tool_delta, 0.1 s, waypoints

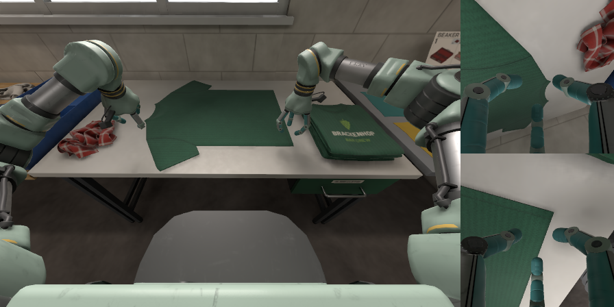R 236 394 477, 0 100 0, -25 0 -97, 48, tips 0 -32 147, 28 16 147, -27 16 147. L -350 335 457, -24 89 38, -91 -8 -40, 48, tips 0 32 147, 28 -16 147, -28 -16 147. Base. Head 0 49. Camera 1295, 0 75 66, 100 0 0

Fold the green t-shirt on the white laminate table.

R501500500500500500499t500500500i500500500m500500500 L594451471527534600501i500500500m500500500 B500500500 E502500
